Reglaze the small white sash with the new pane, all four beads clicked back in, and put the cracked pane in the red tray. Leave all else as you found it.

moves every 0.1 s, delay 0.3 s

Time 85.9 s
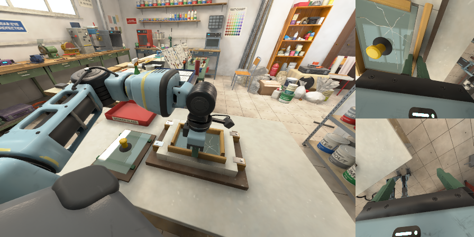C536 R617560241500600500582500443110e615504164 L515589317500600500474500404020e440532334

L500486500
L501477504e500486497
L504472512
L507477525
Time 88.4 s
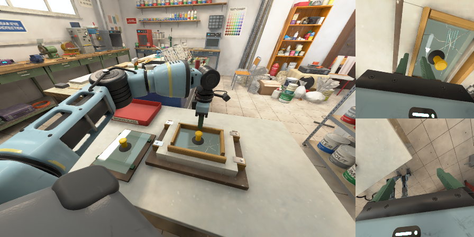C536 R617560241500600500582500443110e615504164 L526588356500600500474500404031e452533334

hold
L500500500500500500468
hold
hold
hold
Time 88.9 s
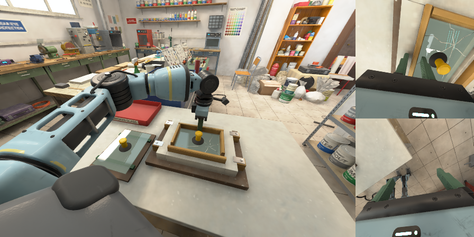C536 R617560241500600500582500443110e615504164 L526591356500600500474500404031e452535334

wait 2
L500497501
L500493501
L500488501
L500487501
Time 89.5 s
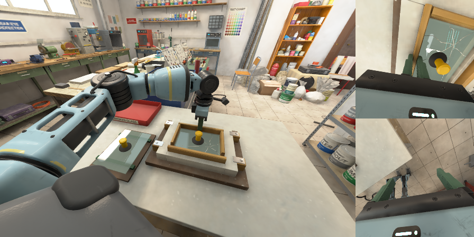C536 R617560241500600500582500443110e615504164 L526591356500600500474500404011e451535334

L502490504
L503495510
L504500513
L503503511
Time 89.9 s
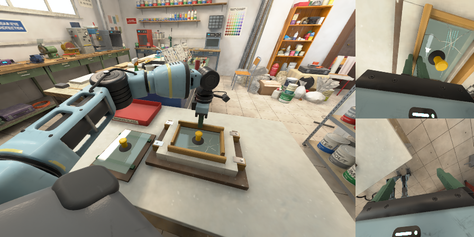C536 R617560241500600500582500443110e615504164 L526587356500600500474500403011e452534334

L502505507
L501506503
L500505501
L500502500
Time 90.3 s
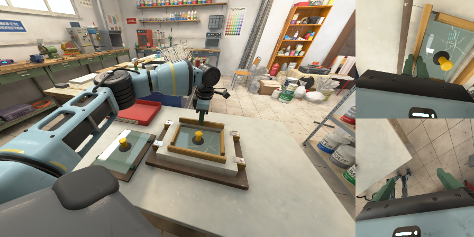C536 R617560241500600500582500443110e614504164 L527586361500600500474500404011e455534333

hold
hold
L500501500500500500520
hold
hold
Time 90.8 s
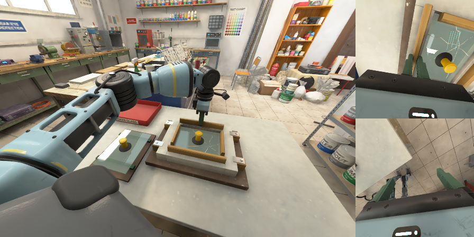C536 R617560241500600500582500443110e615504164 L527588362500600501474500404011e455535334

hold
L500494500
L500486500
L499479499
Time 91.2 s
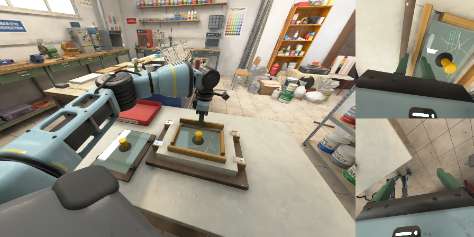C536 R617560241500600500582500443110e615504164 L527588362500600501474500404031e455535334

L496477497500499500500e496487499
L492480496500492500500e491485498
L489487495499481499500
L485496492499473500500
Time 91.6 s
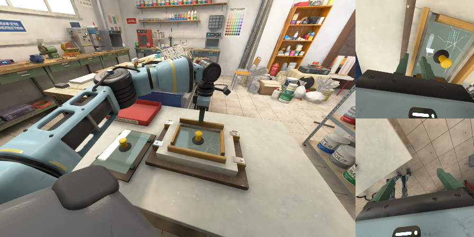C536 R617560241500600500582500443110e615504164 L527582361500600501474500403031e455533333

L482497491500470500500
L480500490500469500500
L480501490499469500500
L480501489499469500500e478498500
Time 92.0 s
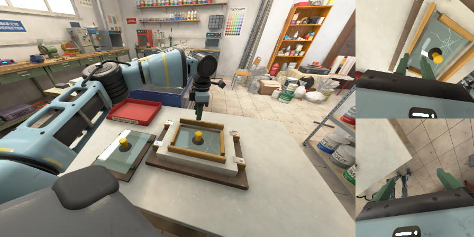C536 R617560241500600500582500443110e615504164 L520577358500600501510501401031e447529333

L480501489499469500500e478496499
L480501490499470500500e478496498
L480502490500470500500
L480502490500469500500
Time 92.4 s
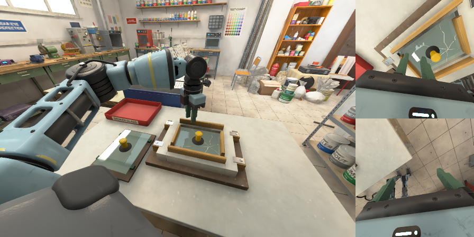C536 R617560241500600500582500443110e615504164 L513578354500600500550500413031e439529334

L480501490499469500500
L481500491499471500500
L484500492499475500500
L489501494500483500500
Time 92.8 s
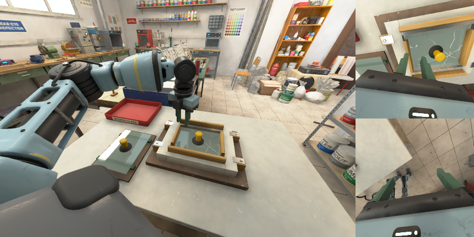C536 R617560241500600500582500443110e615504164 L503579349501600501587500450031e427529332

L495501497500493500500
hold
hold
hold
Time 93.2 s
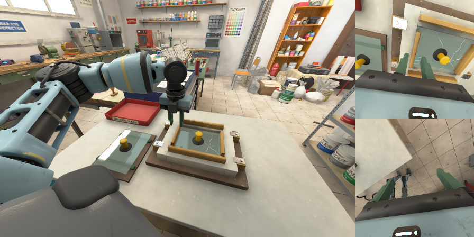C536 R617560241500600500582500443110e615504164 L498579346501600501597500474031e422529331

hold
L500508499e501499500
L500517499500500501500
L500523499
L500525499
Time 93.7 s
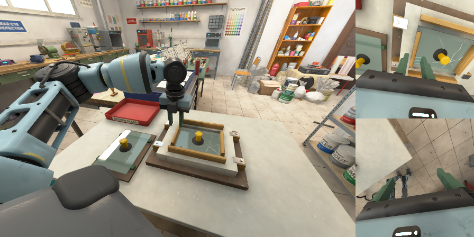C536 R617560241500600500582500443110e615504164 L498580346500600500596500474031e422529331

L500520500499499500500
L500514500
L500508500500500500500
hold
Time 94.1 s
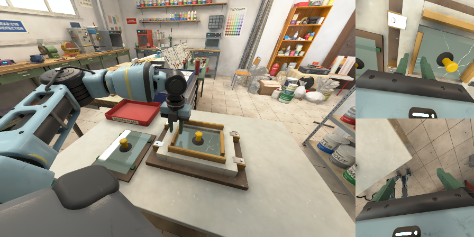C536 R617560241500600500582500443110e615504164 L498589346499600500597501474031e422532332

hold
L500499500500500500468
hold
hold
L500500500
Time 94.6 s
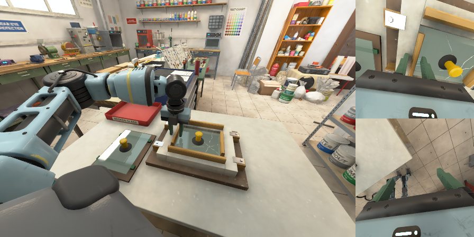C536 R617560241500600500582500443110e615504164 L498592346499600500597500474031e422534332

L500499500
L500495500
L500490500
L499488500
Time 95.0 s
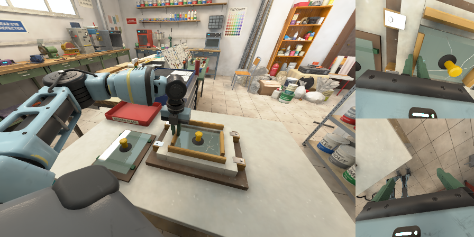C536 R617560241500600500582500443110e615504164 L498592346500600500597500474011e422534332

L498490500
L493493502
L488497504
L487501504
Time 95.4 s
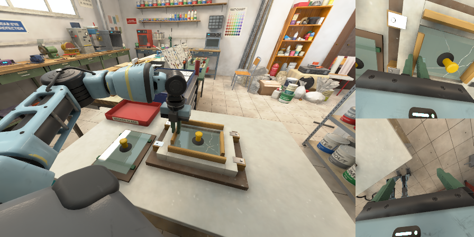C536 R617560241500600500582500443110e615504164 L498588346500600500597500474011e422533332

L490504502e491498497
L495506501e494498498
L499505500e498503500
L500503500e500501500
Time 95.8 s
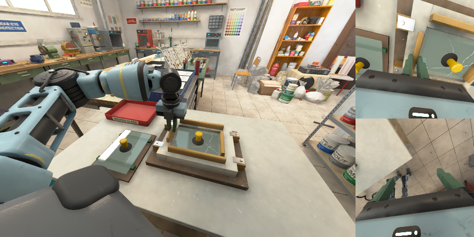C536 R617560241500600500582500443110e615504164 L493587347500600500597500474011e417532331

L500502500
hold
hold
L500501500500500500520
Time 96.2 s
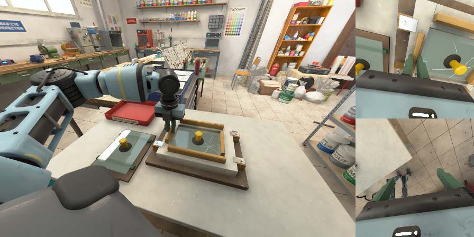C536 R617560241500600500582500443110e615504164 L492588347499600500597500474011e417532331

hold
hold
hold
L500498500
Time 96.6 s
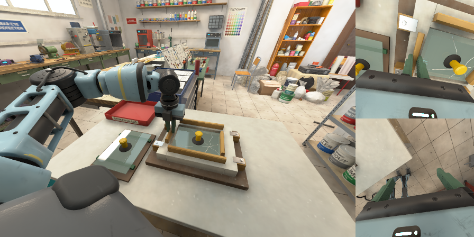C536 R617560241500600500582500443110e615504164 L492589347499600500597501474025e417532331

L500489500
L502480500
L511474497
L522475493
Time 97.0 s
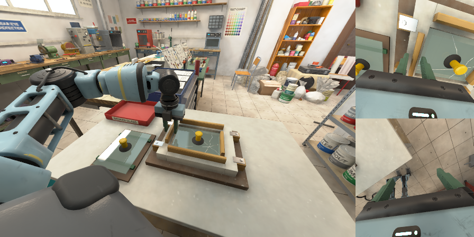C536 R617560241500600500582500443110e615504164 L492587347499600500597500474031e417531331

L536484490
L547496488
L551502487e548494504
L551502486e547492500
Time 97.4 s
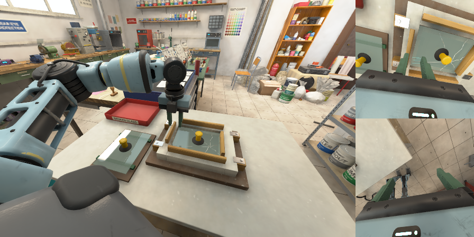C536 R617560241500600500582500443110e615504164 L499577345500600500597500474031e422528331

L550502485
L550502486
L548501487
L544501488
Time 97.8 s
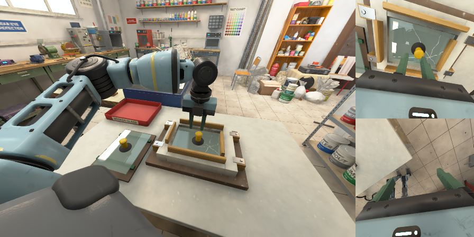C536 R617560241500600500582500443110e615504164 L524578339499600500597501474031e447525333

L533501491
L522501494e520499493
L510501497e509497496
L503500499
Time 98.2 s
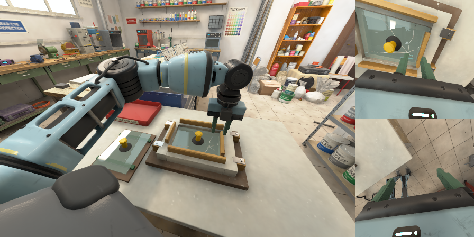C536 R617560241500600500582500443110e615504164 L541579334499600500597501474031e463525330

hold
hold
hold
L500507501
L500516501500500499500
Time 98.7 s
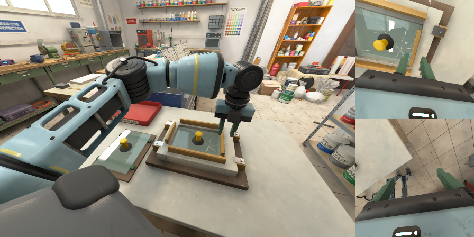C536 R617560241500600500582500443110e615504164 L545579333499600500597501474031e468525328

L500522501
L500523501
L500519501
L500514500
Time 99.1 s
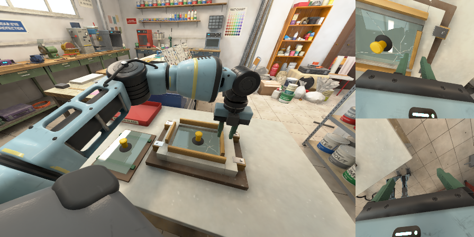C536 R617560241500600500582500443110e615504164 L545585333500600500597500474031e468528329

L500507500
hold
L500500500
L500500500500500500468
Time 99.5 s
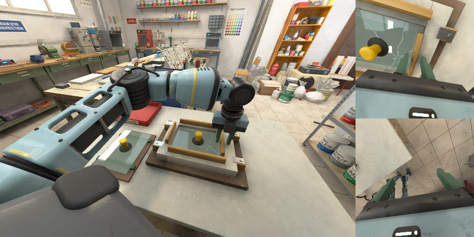C536 R617560241500600500582500443110e615504164 L545591333500600500597500474031e468531330

hold
hold
hold
hold
